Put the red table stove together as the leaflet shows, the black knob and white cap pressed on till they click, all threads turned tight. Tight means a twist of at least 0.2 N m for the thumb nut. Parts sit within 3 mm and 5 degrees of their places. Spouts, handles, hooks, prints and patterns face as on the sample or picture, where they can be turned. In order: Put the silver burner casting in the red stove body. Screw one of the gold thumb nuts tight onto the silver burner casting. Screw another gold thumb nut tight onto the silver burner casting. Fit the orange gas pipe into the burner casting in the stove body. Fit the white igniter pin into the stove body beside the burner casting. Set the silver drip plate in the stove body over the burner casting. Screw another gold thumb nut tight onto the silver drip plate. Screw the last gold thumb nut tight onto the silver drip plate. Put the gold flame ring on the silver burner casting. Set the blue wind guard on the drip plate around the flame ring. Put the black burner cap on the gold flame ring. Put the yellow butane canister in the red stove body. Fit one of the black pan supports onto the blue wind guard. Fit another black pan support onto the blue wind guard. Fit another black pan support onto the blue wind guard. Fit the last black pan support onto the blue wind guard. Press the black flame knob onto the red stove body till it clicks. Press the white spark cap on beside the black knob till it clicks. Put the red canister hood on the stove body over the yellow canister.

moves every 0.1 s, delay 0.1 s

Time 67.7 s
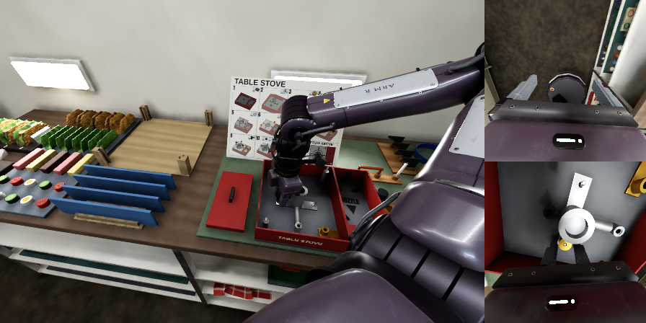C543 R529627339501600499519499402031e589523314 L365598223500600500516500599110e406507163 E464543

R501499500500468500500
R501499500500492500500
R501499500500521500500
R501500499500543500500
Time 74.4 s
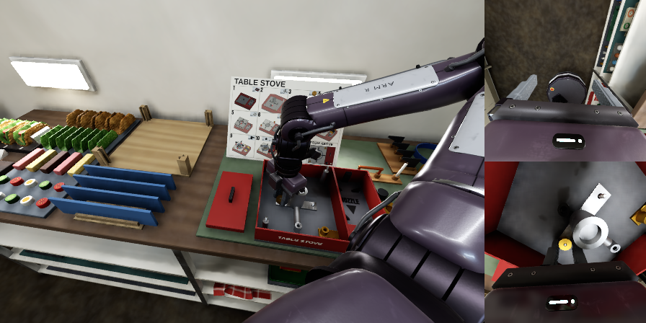C543 R529627339501600499552499414024e588521313 L365598223500600500516500599110e406507163 E464543

hold
R501499499500508500500
R501499499500516500500
R501499499500513500500
R501499499500506500500
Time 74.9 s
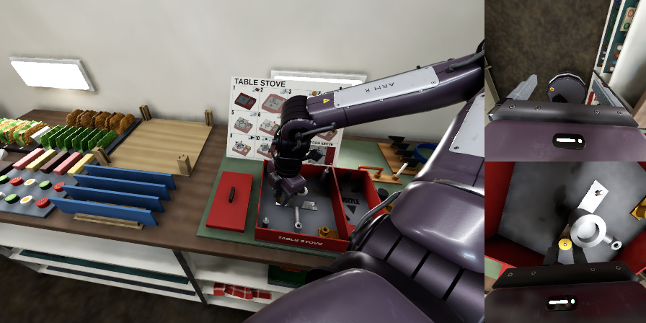C543 R529627339500600499543499410025e589522313 L365598223500600500516500599110e406507163 E464543

hold
hold
R501499499500501500510
R501500499500501500509
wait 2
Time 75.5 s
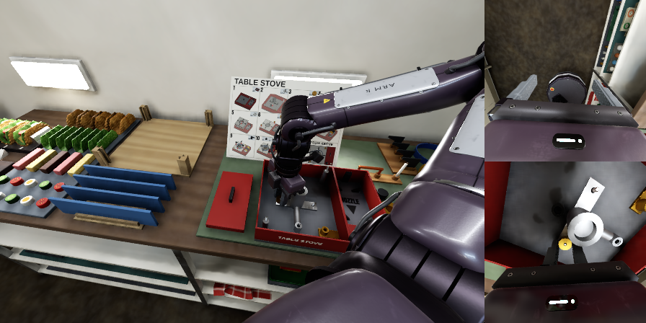C543 R529627339500600499539499408025e589522313 L365598223500600500516500599110e406507163 E464543

hold
R501499500
R501493500
R501484499
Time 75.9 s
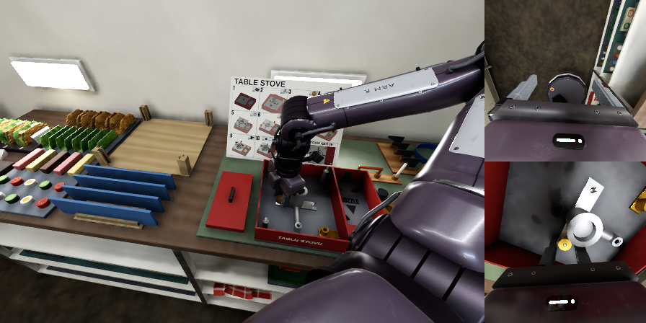C543 R529627339500600499538499408034e589522313 L365598223500600500516500599110e406507163 E464543

R501473499
R502463499
R507459499
R515461500e506479473
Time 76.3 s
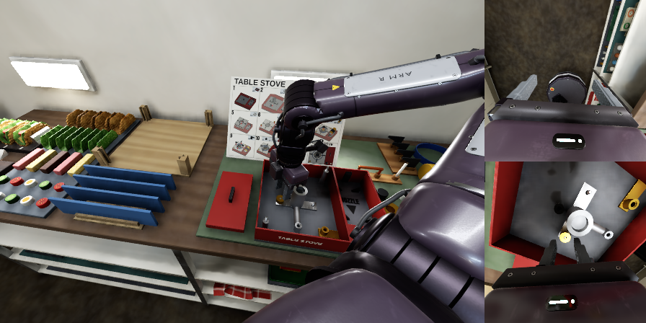C543 R529616339500600500538499408034e591519309 L365598223500600500516500599110e406507163 E464543

R528472501e507478467
R541488501e514490466
R543500501
R534506501
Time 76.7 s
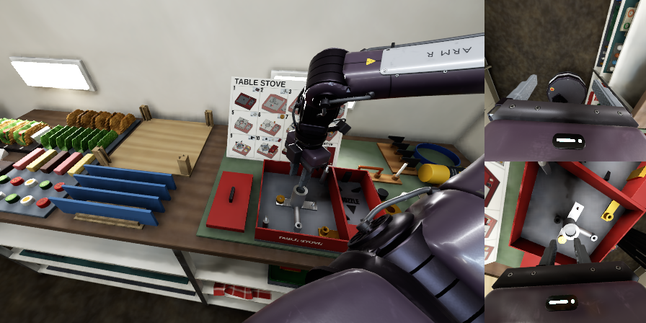C543 R541604340500600500538499408034e597512295 L365598223500600500516500599110e406507163 E464543

R521506501
R508502500501500499500
hold
hold
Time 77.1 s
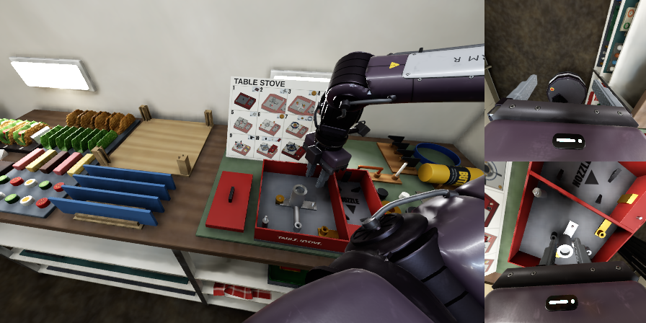C543 R550606340500600500538500408034e599512289 L365598223500600500516500599110e405507163 E464543

hold
R501500499 B496499496
B484495484
B469491468
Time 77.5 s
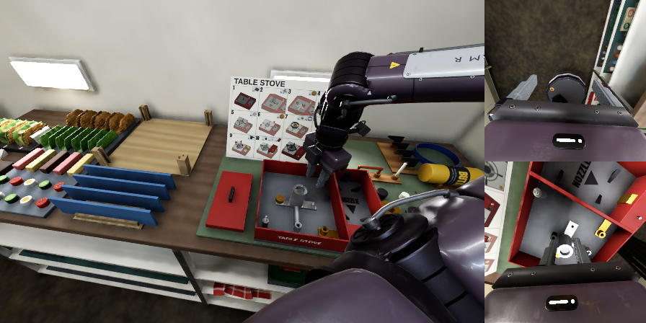C543 R550605340501600500538500408034e600512288 L365598223500600500516500599110e406507163 E464543

B458489457
B455488456
R502499499500500501500 B462490463
B477494477
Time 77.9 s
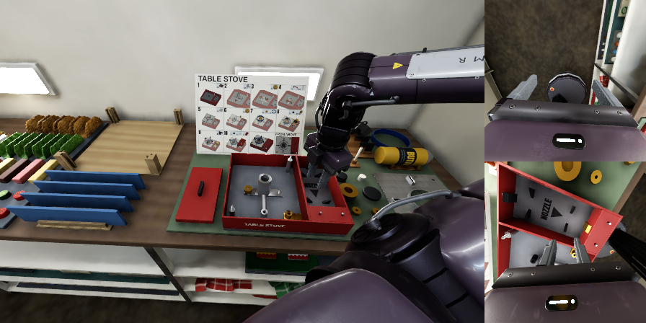C543 R551605340500600500538500408034e599512288 L365597222500600500516500599110e406507162 E464543

hold
R493501502
hold
hold
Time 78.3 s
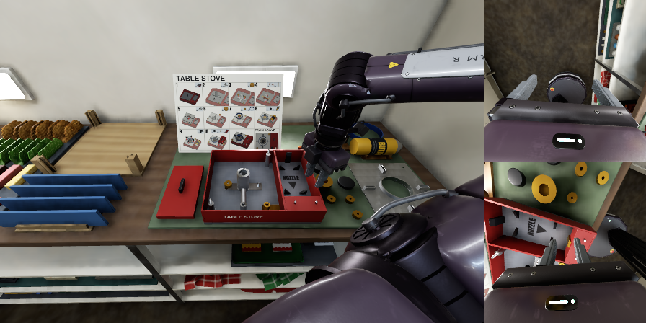C543 R550606341500600500538500408034e599512290 L364598223500600499515500599110e405507164 E464543

hold
hold
hold
hold
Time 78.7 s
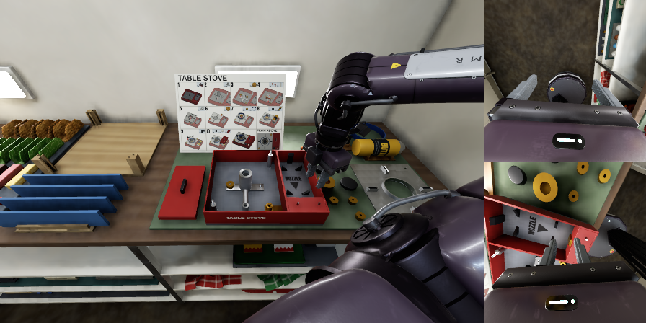C543 R550606340500600500538500408034e599512289 L365598223500600500516500599110e406507163 E464543

hold
hold
R509501499500496500500
R519504500500491500512
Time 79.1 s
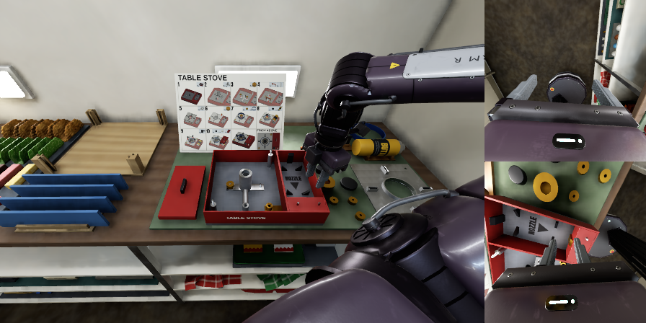C543 R550606340500600500538500408034e599512289 L365598223500600500516500599110e406507163 E464543

R532507501500484500500
R540511502501479501500
R539518501501480501500
R532525500500483500500
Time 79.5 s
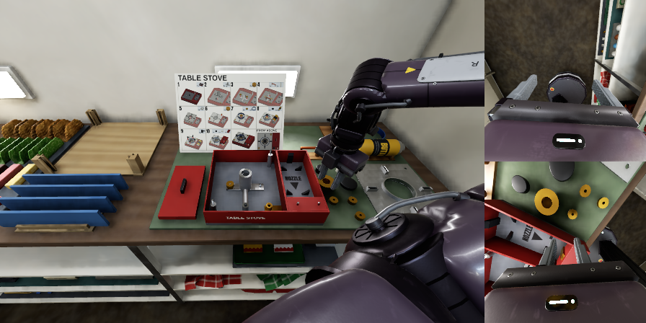C543 R563609341500600500558500418034e600510282 L365598223500600500516500599110e406507163 E464543

R519526501500490499500
R508522500500496499500
R502512499
R500503499
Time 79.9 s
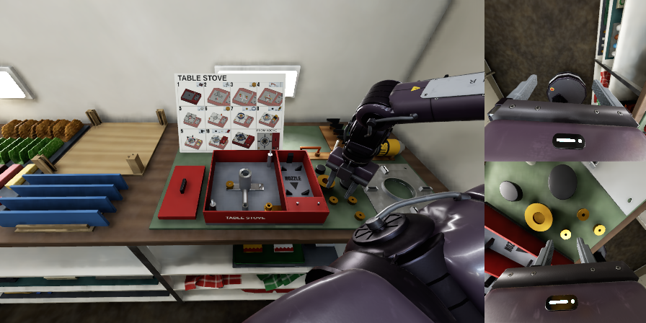C543 R572620342500600500571500429046e601512284 L365598223500600500516500599110e405507163 E464543

R500500499
hold
R500501499
R500506499
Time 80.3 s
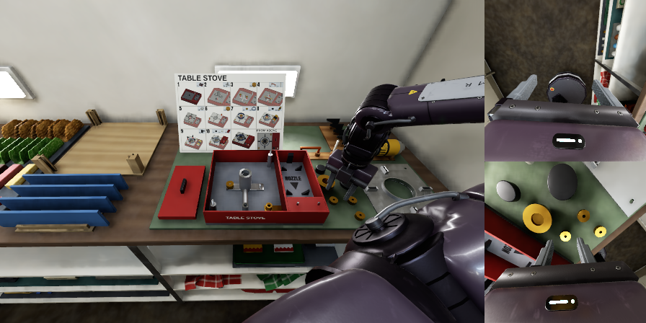C543 R572621342500600500571500429046e601512284 L365598223500600500516500599110e405507163 E464543

R501513499501500501500
R501518499
R501520499
R500517499
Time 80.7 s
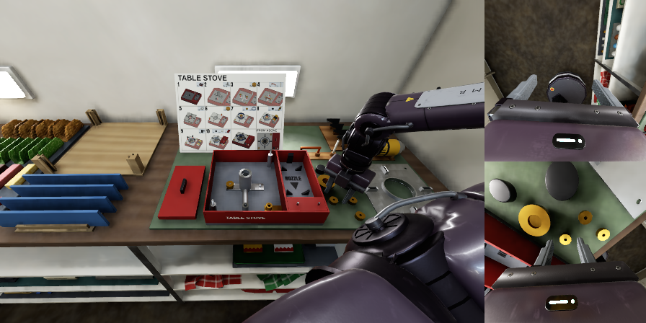C543 R572626342500600501571501429046e602514286 L365598223500600500516500599110e405507163 E464543

R500512499
R500506499
hold
hold
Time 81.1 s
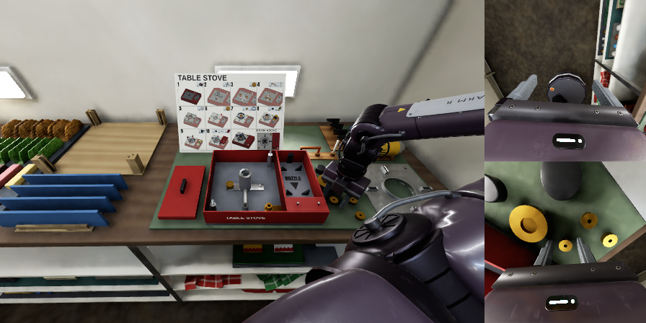C543 R572632341499600501571501429046e602517289 L365598223500600500516500599110e405507163 E464543

R501499499500500500460
R501499499500500500460
R500500499500500500460
R500500499
hold
R501499499500500500467
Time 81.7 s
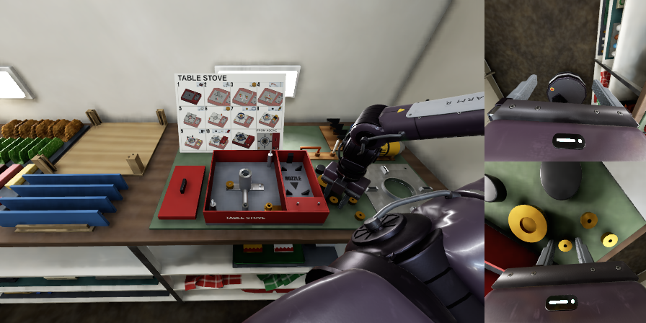C543 R572632341500600500571501429033e602517289 L365598223500600500516500599110e405507163 E464543

hold
hold
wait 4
R500490500
R499479500
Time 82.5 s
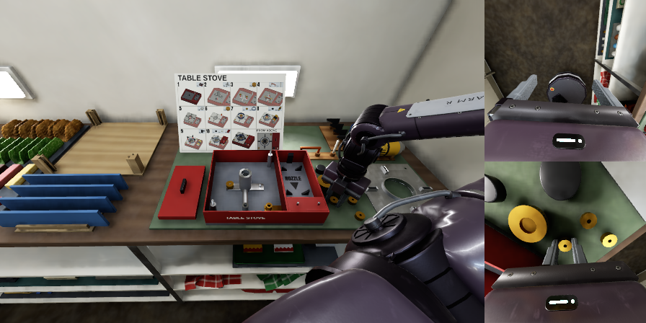C543 R572632341500600500571501429025e602517289 L365598223500600500516500599110e405507163 E464543

R498468499
R495461500
R487460502
R477465504
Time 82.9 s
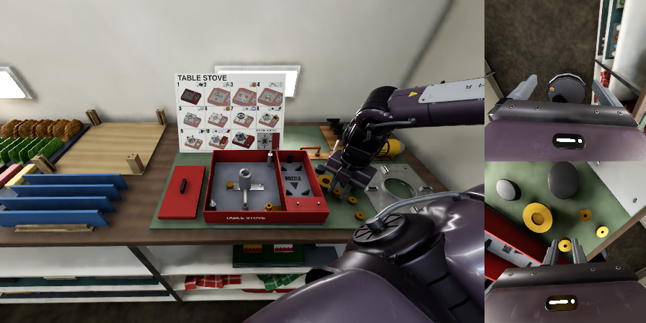C543 R571619342500600501571501429025e601512283 L365598223500600500516500599110e405507163 E464543

R466472507
R456480509e491500525
R451488510
R450492510
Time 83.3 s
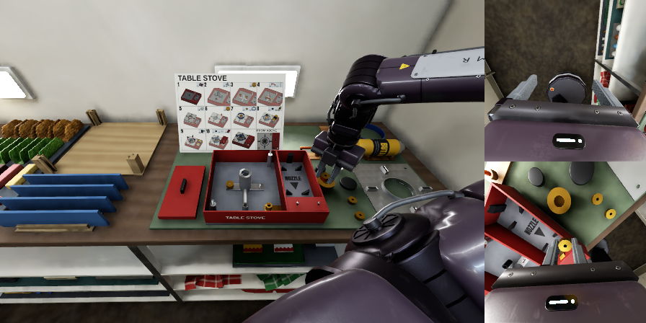C543 R556607345500600501571500429025e598510288 L365598223500600500516500599110e405507163 E464543

R450493511
R449493511e470494533
R449492511
R450494510
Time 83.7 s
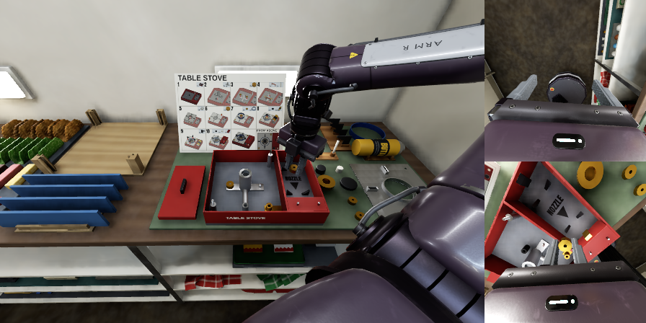C543 R534604350500600500570500429025e589510303 L365598223500600500516500599110e405507163 E464543

R458504508
R470515506
R484527503
R496535501
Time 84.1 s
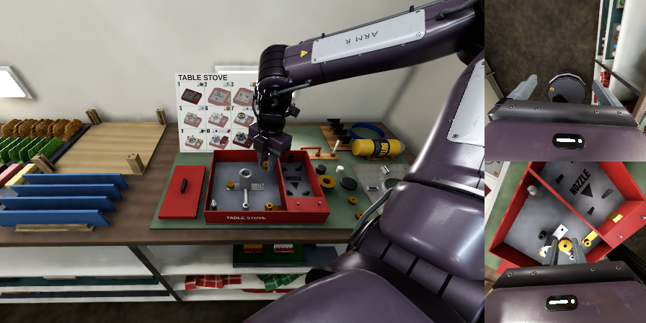C543 R516606353500600500571500429025e574508313 L365598223500600500516500599110e406507163 E464543

R501533500
R502524500
R501512500
hold
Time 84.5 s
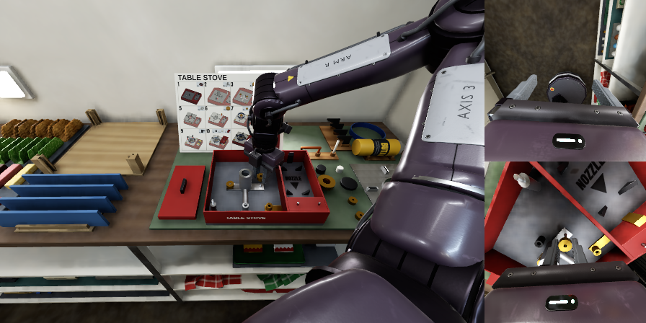C543 R514620354500600500571500429025e571512319 L365598223500600500516500599110e406507163 E464543

R501499499
hold
hold
hold
R501500499
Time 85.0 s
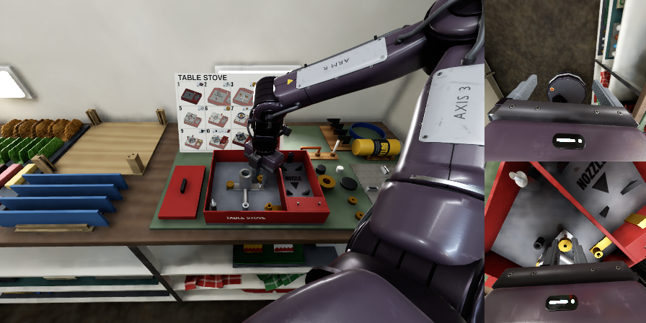C543 R514621354500600500571501429025e571513320 L365598223500600500516500599110e406507163 E464543

R501502499
R502505499
R502505499500499500500
R501505500
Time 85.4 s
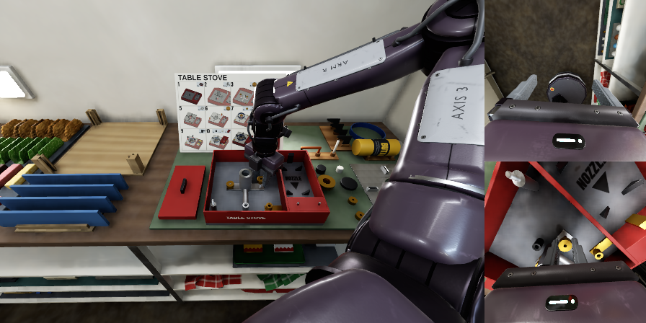C543 R515622354500600500571500429025e571513320 L365598223500600500516500599110e406507163 E464543

R501505500
R501505499
R501505499
R501505499
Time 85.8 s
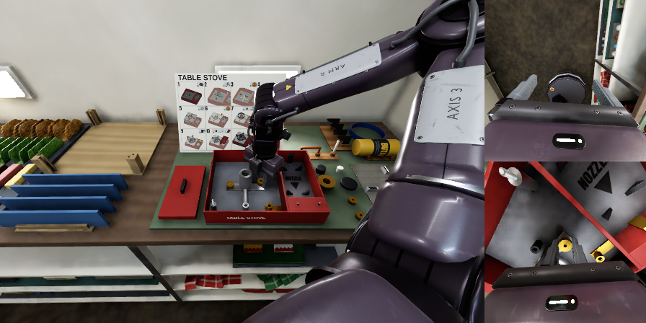C543 R515625354500600500571500430025e570514321 L365598223500600500516500599110e406507163 E464543

R501505500
R501505500
R501505499
R501504499
